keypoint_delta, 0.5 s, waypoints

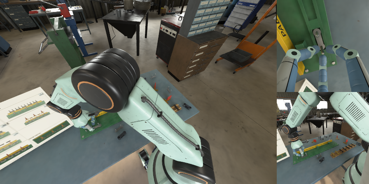R -296 589 187, 13 99 -9, -30 -5 -95, 17, tips 0 -17 147, 14 8 147, -14 8 147. Base. Head -28 52. Camera 642, 0 79 62, 100 0 0

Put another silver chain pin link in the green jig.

R538459499512499499477504511t500498500i502501501m498501500 B500500500
